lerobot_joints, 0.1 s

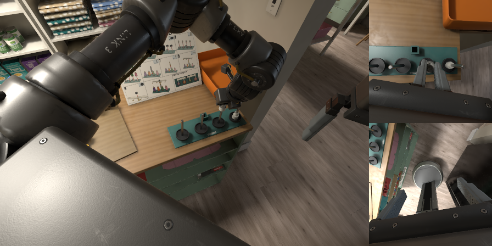R joints 132 24 -91 130 -75 39 -160, 362 -136 1269, 0 0 -100, 0 -100 0, 110. L joints 105 0 -125 92 -72 -8 40, 590 125 1024, 37 29 -88, 63 -78 0, 17. Torso joints 839. Base. Head 29 54. Camera 114 36 1525, 51 29 -81, 49 -87 0
{"right_j1.pos": 131.9, "right_j2.pos": 24.0, "right_j3.pos": -91.3, "right_j4.pos": 129.6, "right_j5.pos": -75.5, "right_j6.pos": 39.1, "right_j7.pos": -159.7, "right_grip.pos": 100, "left_j1.pos": 104.9, "left_j2.pos": -0.4, "left_j3.pos": -125.1, "left_j4.pos": 92.1, "left_j5.pos": -72.4, "left_j6.pos": -7.8, "left_j7.pos": 40.2, "left_grip.pos": 15, "t1.pos": 838.6, "forward.pos": 0.0, "left.pos": 0.0, "turn_left.pos": 0.0, "pan.pos": 29.3, "tilt.pos": 54.2}

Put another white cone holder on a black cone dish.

{"right_j1.pos": 131.9, "right_j2.pos": 24.0, "right_j3.pos": -91.3, "right_j4.pos": 129.5, "right_j5.pos": -75.5, "right_j6.pos": 39.1, "right_j7.pos": -159.7, "right_grip.pos": 100, "left_j1.pos": 100.7, "left_j2.pos": -1.2, "left_j3.pos": -126.8, "left_j4.pos": 89.6, "left_j5.pos": -70.7, "left_j6.pos": -10.9, "left_j7.pos": 39.7, "left_grip.pos": 0, "t1.pos": 838.5, "forward.pos": -0.1, "left.pos": 0.0, "turn_left.pos": 0.0, "pan.pos": 29.3, "tilt.pos": 54.2}
